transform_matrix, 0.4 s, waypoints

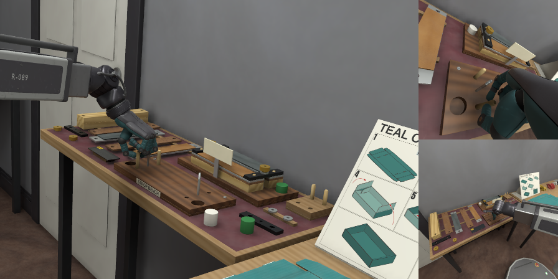R 538 347 43, -5 -2 -100, 95 -32 -5, 0, tips 19 36 104, 22 57 103, 7 32 70, -8 29 65, -17 31 56. Base. Camera 149 -1017 527, 38 88 -28, 92 -37 9
matrix: 0.314 0.948 -0.055 0.538 0.949 -0.316 -0.018 0.347 -0.035 -0.046 -0.998 0.043; gripper: 0.000; thumb: 0.019 0.036 0.104; index: 0.022 0.057 0.103; middle: 0.007 0.032 0.070; ring: -0.008 0.029 0.065; little: -0.017 0.031 0.056
base: 0.000 0.000 0.000

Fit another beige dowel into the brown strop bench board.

matrix: 0.314 0.948 -0.055 0.538 0.949 -0.316 -0.018 0.346 -0.034 -0.046 -0.998 0.053; gripper: 0.003; thumb: 0.018 0.031 0.104; index: 0.019 0.064 0.105; middle: 0.007 0.034 0.080; ring: -0.008 0.030 0.071; little: -0.017 0.031 0.064
